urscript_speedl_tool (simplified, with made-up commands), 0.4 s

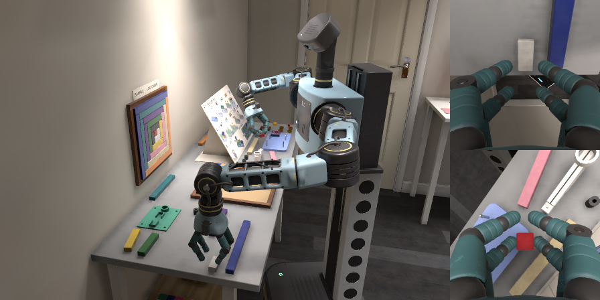R 166 576 1609, 38 82 -43, -89 21 -39, 8, tips 19 -13 130, 19 11 129, -19 18 131, -19 -18 131. L -43 618 777, 0 100 1, 96 0 -28, 29, tips 18 22 131, 19 -22 131, -19 -22 131, -19 22 131. Base. Camera 675, -1 38 92, 100 1 0

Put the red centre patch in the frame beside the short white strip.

right: speedl(in_tool([0.165, 0.172, 0.065, 0.56, -0.20, -0.65]), a=5)
right: rq_move(237)
right: set_thumb([0.000, 0.000, 0.000])
right: set_index([0.000, 0.000, 0.000])
right: set_middle([0.000, 0.000, 0.000])
right: set_ring([0.000, 0.000, 0.000])
left: speedl(in_tool([-0.002, 0.000, 0.023, 0.00, 0.00, 0.00]), a=5)
left: rq_move(189)
left: set_thumb([0.000, 0.000, 0.000])
left: set_index([0.000, 0.000, 0.000])
left: set_middle([0.000, 0.000, 0.000])
left: set_ring([0.000, 0.000, 0.000])
set_base([0.000, 0.000, 0.000])
